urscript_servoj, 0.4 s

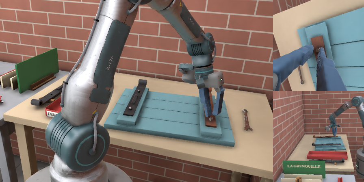R joints 32 18 110 -22 51 8, 415 -327 74, -10 -28 -96, 43 85 -29, 16. Torso joints 29. Base. Camera -460 -280 518, 88 23 -41, 27 -96 4
servoj([0.5627, 0.3087, 1.9180, -0.3813, 0.8856, 0.1374])
rq_move(210)
set_torso([0.029])
set_base([0.000, 0.000, 0.0000])

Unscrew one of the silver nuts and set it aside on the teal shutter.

servoj([0.5710, 0.2896, 1.9449, -0.3933, 0.8145, 1.0351])
set_base([0.000, 0.000, -0.0001])
